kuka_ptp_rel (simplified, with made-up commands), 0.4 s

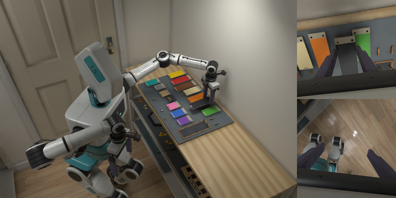R joints -10 134 46 119 -38 91 -128, 297 -224 249, 0 0 -100, 0 -100 0, 128. L joints 114 55 -121 58 107 -88 46, 530 514 76, 1 0 -100, 74 -67 1, 57. Torso joints 243. Base. Camera 726 -838 1308, -31 67 -68, 92 39 -3

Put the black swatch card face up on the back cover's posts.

R: PTP_REL {A1 -0.01, A2 -0.05, A3 -0.04, A4 0.11, A5 -0.06, A6 -0.08, A7 0.03}
L: PTP_REL {A1 2.27, A2 -2.06, A3 1.40, A4 15.57, A5 -0.13, A6 1.01, A7 17.07}
L: GRIP(51.5)
